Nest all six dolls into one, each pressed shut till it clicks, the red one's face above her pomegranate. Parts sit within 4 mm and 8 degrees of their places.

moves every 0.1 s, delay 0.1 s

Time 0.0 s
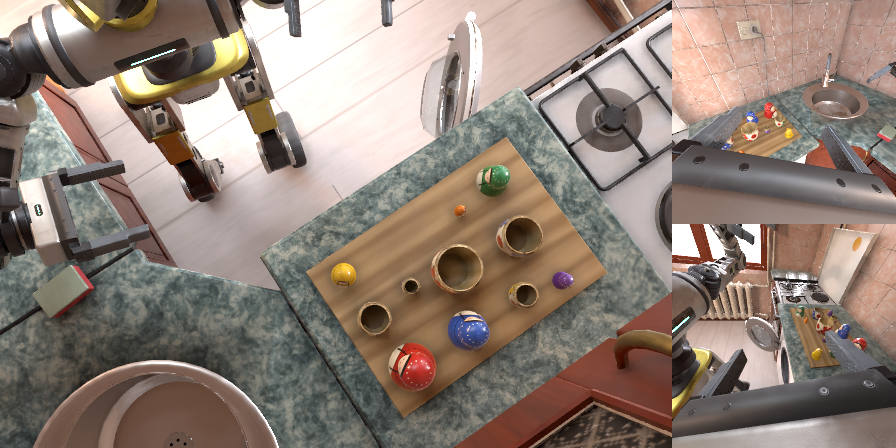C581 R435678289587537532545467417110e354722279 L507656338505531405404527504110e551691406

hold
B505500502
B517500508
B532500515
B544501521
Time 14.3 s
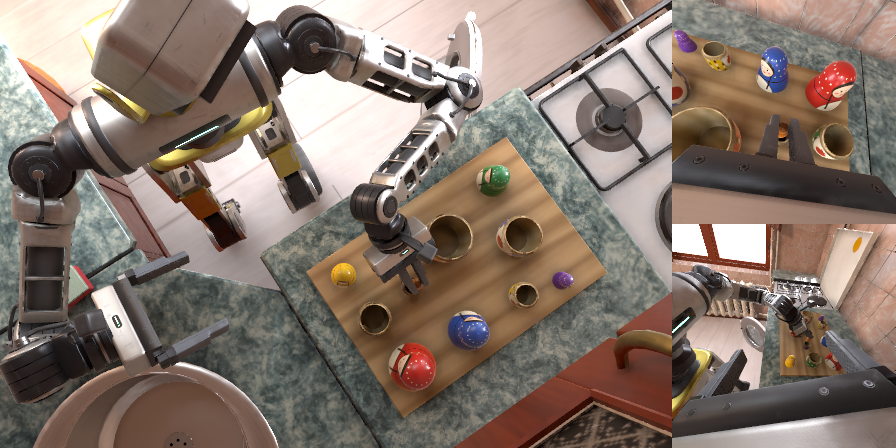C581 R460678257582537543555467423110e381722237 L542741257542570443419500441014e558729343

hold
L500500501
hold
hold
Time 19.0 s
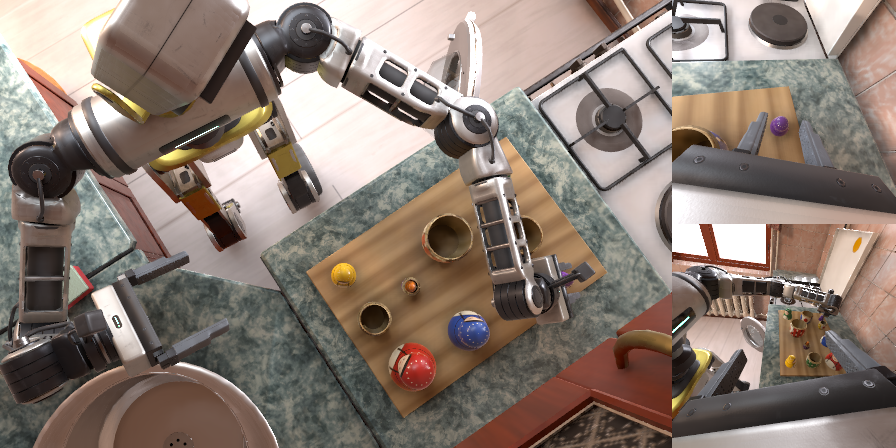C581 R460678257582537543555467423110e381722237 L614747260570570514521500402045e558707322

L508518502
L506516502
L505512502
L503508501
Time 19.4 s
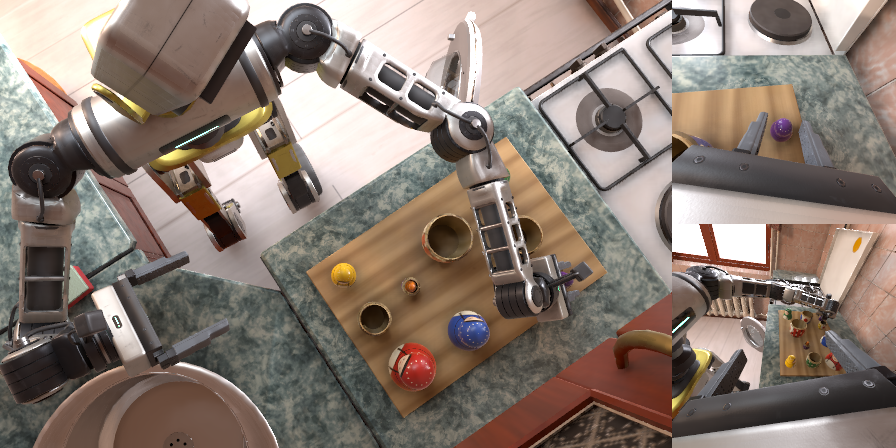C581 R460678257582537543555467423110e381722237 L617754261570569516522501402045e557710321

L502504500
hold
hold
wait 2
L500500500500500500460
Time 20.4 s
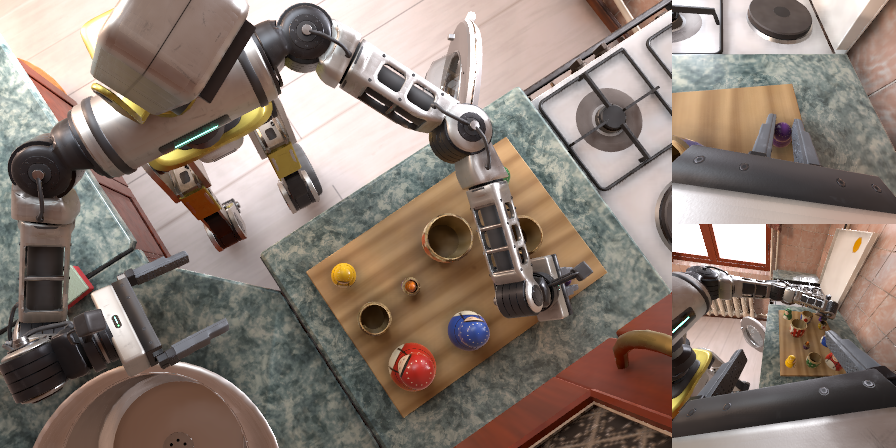C581 R460678257582537543555467423110e381722237 L618755261571569516522500402023e557711320

L498490500500501501490
L493479499500504500500
L484470498500510500500
L476470498500515500500
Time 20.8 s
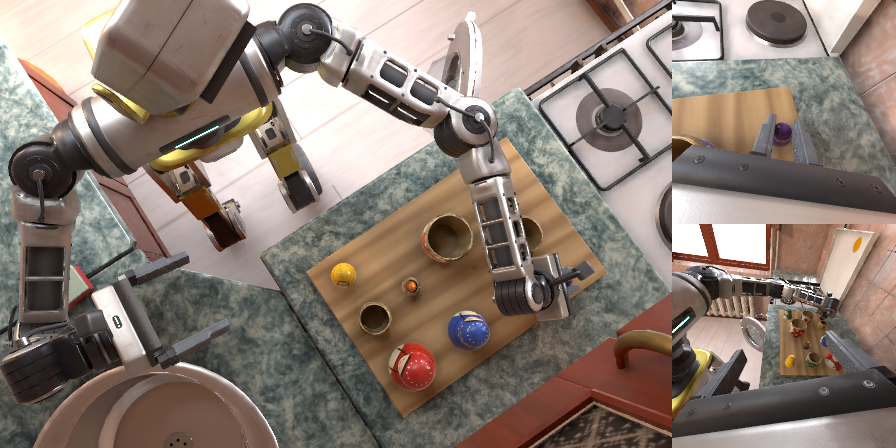C581 R460678257582537543555467423110e381722237 L616749260571569512516500401023e559709323

L470474498500516500500
L466480497500517500500
L463485497500517500500
L461489497500516501500
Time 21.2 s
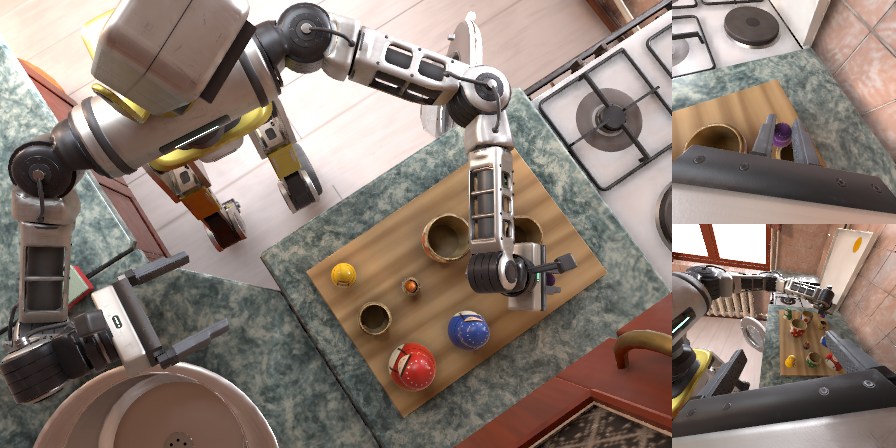C581 R460678257582537543555467423110e381722237 L602738260572569493491500400023e564705334

L459493497501516501500
L459496497501517500500
L459498497500517500500
L458499497500517501500
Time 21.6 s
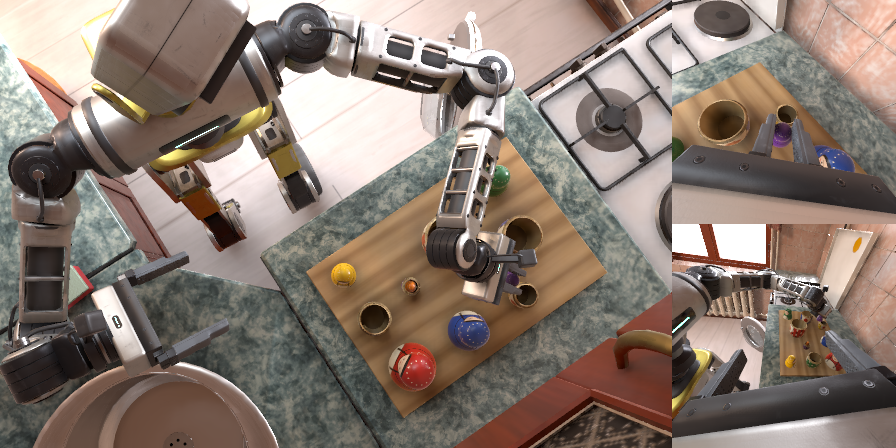C581 R460678257582537543555467423110e381722237 L584735259568569476466500406023e566705341

L458501497500517500500
L458503496500517500500e501499505
L459505497500516500500
L459506498500516501500
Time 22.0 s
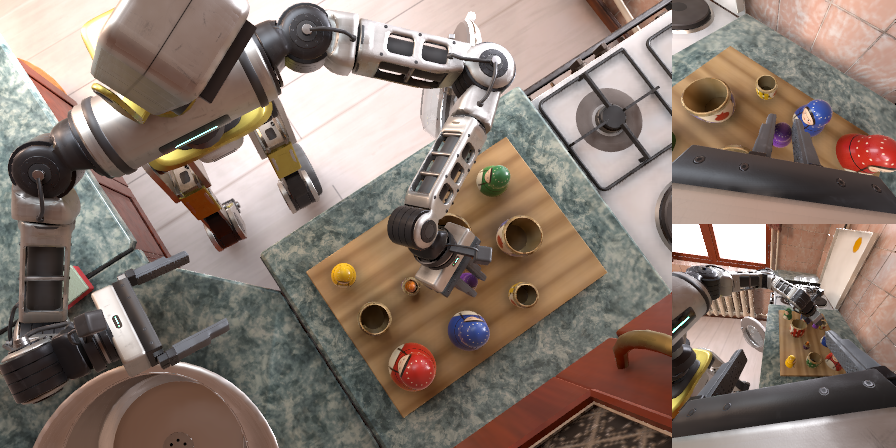C581 R460678257582537543555467423110e381722237 L565735258560569459443500418023e566705344

L458508497500517501500
L462509497500516500500
L469510498500513500500
L477509499500510500500
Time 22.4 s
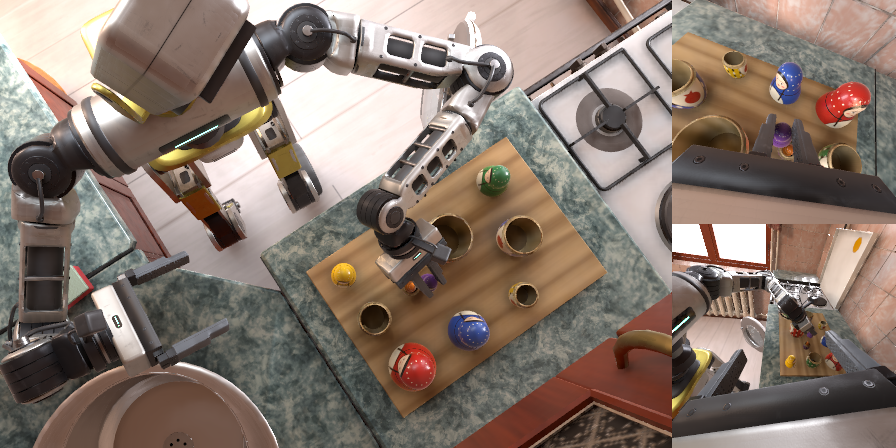C581 R460678257582537543555467423110e381722237 L548739257548569446425500434023e566707344

L484509499500507500500
L491506499500504500500
hold
L499501500
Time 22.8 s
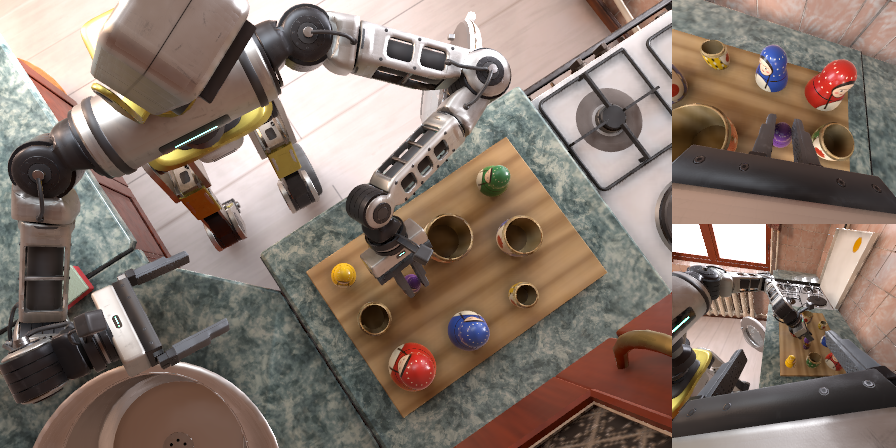C581 R460678257582537543555467423110e381722237 L541742257543569441419500441023e565709343

hold
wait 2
L502503498501500499500
L504506496501500497500
L503508497
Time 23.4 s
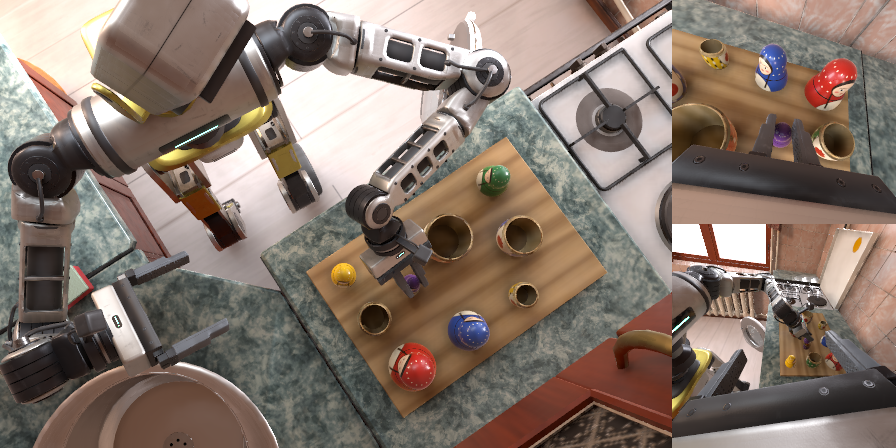C581 R460678257582537543555467423110e381722237 L542743257543569442419501441023e565709343

L501509499
L500508500
L500507500
L500508500
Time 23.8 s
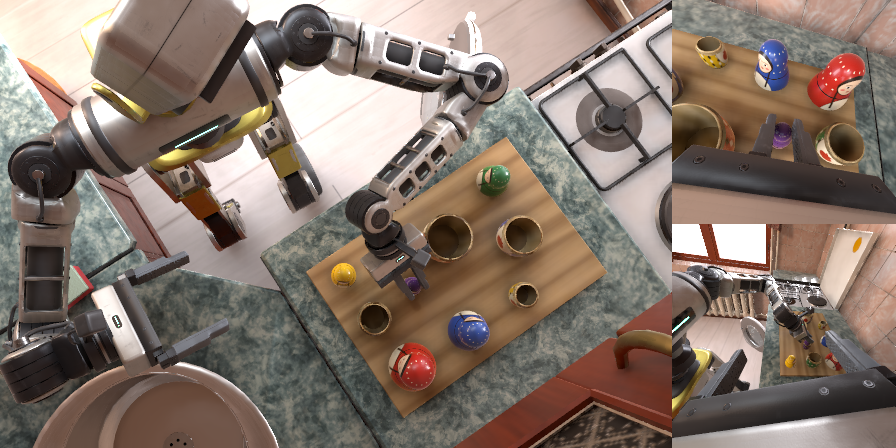C581 R460678257582537543555467423110e381722237 L542746256545568442419503441023e565711342

L500509500e500500500
L500509500
L500511501
L500511501
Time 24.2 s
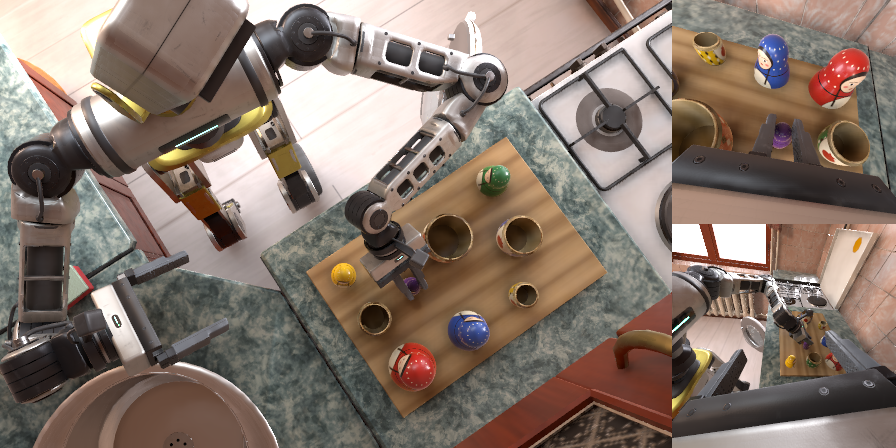C581 R460678257583537543555467423110e381722237 L542749256545567441419503441023e565711342

hold
hold
L504498500501500501500
L510486500
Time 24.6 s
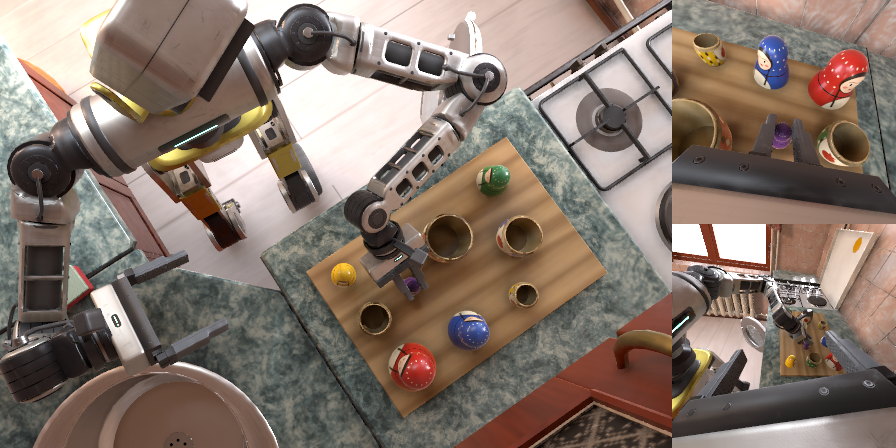C581 R460678257583537543555467423110e381722237 L542749256545567441419503441023e565711343

L526476498500499499500
L538475497
L545480497500498500500
L548484497
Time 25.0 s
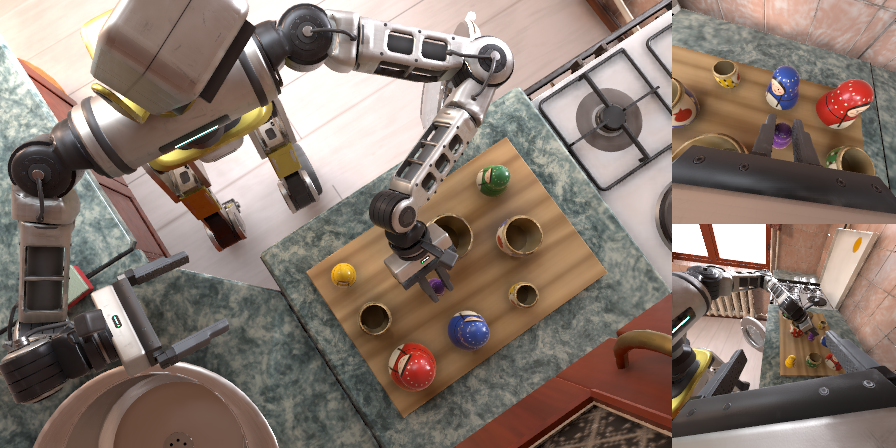C581 R460678257582537543555467423110e381722237 L555740255546567442420503440023e566707348

L549486497500498500500
L549488497500498500500
L549492497e501491507
L549495497500498500500
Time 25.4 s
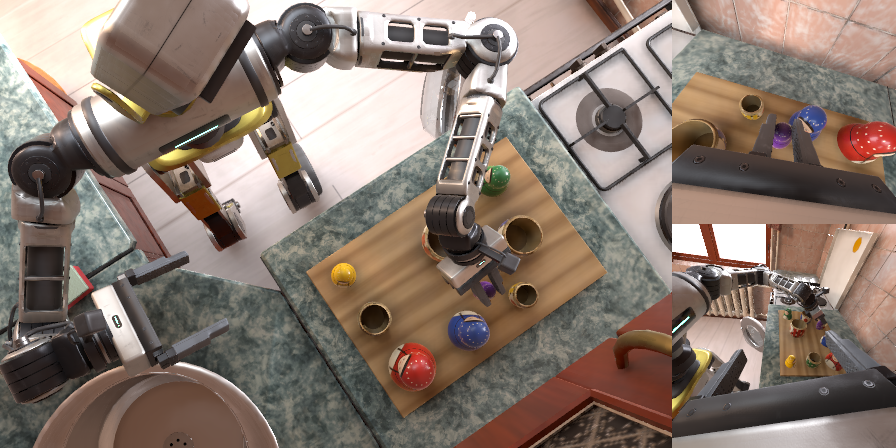C581 R460678257582537543555467423110e381722237 L577734253547568443422503438023e567703353

L542498497
L533502498500499500500
L523505499500499500500
L514507499
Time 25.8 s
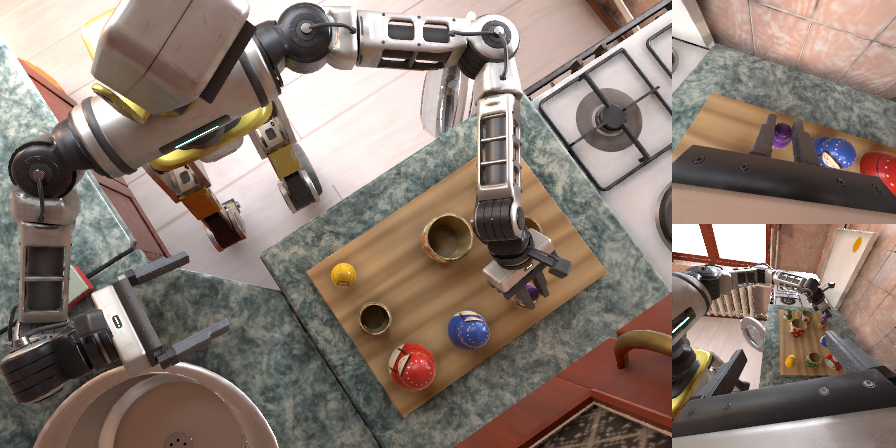C581 R460678257582537543555467423110e381722237 L594734251548568444423503436023e567702354

L507505499
hold
hold
hold
hold
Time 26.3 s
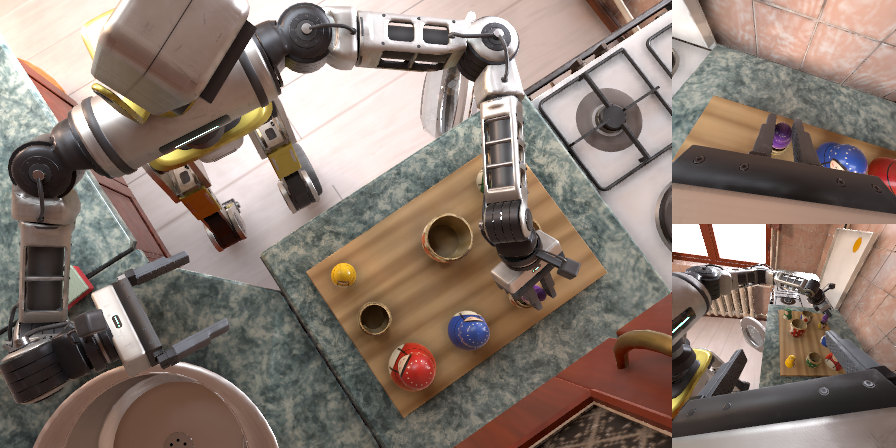C581 R460678257582537543555467423110e381722237 L597736251548568445423503436023e567702353

L499504500
L499509500499500500500
L499514500
L500516501499500500500
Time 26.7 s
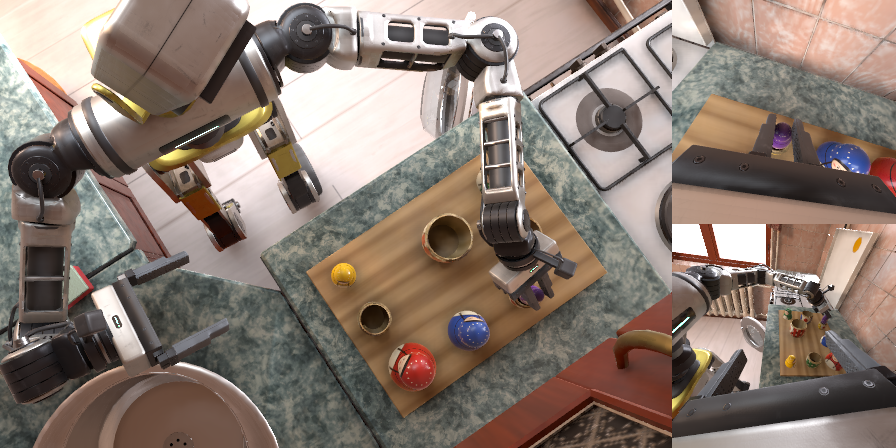C581 R460678257582537543555467423110e381722237 L597738251548567444423502436023e567703354

L500515500
L500515500
L500513500
L500511500
